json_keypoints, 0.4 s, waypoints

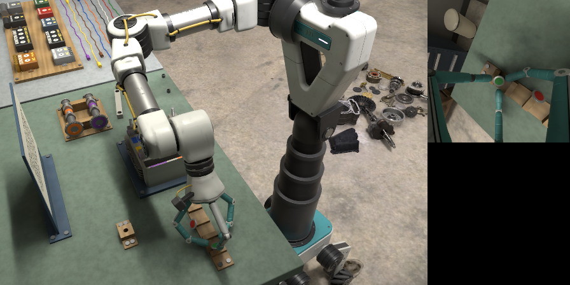R 472 179 -2, 7 41 -91, -16 -90 -41, 31, tips 0 -22 168, 19 11 167, -19 11 167. Camera 760 571 777, -42 -60 -68, -82 57 0
{"arm": {"points": [464.3, 129.6, 107.3, 476.2, 201.4, 8.6, 468.2, 155.9, -12.4], "thumb": [0.0, -21.6, 167.7], "index": [18.8, 11.0, 167.4], "middle": [-18.8, 11.2, 167.2]}}

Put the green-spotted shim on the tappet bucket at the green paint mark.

{"arm": {"points": [464.5, 133.8, 101.9, 476.1, 204.7, 2.5, 468.2, 159.4, -17.9], "thumb": [0.0, -21.6, 167.6], "index": [18.9, 11.0, 167.3], "middle": [-18.9, 11.1, 167.1]}}
